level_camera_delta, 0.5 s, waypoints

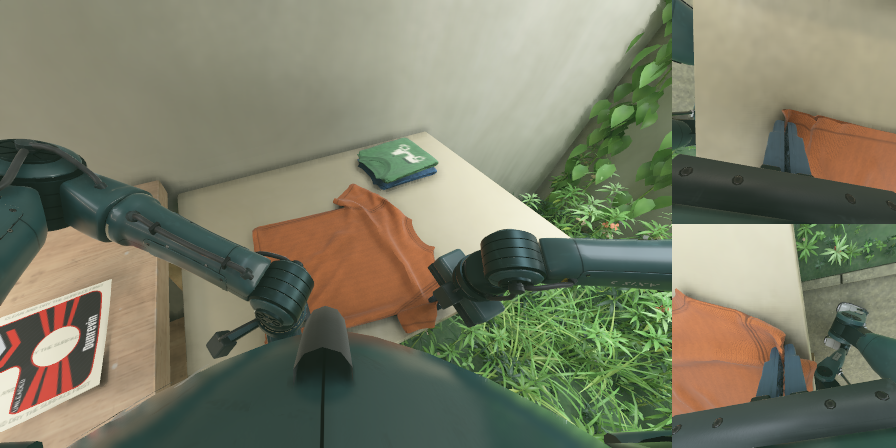R 198 472 221, -10 98 19, 43 21 -88, 4. L -105 487 161, -20 98 8, -32 -14 94, 2. Base. Head -2 48. Camera 502, 0 74 67, 100 0 0

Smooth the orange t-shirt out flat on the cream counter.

R500496501499501500498 L496500501500500500498 B500500500 E500499
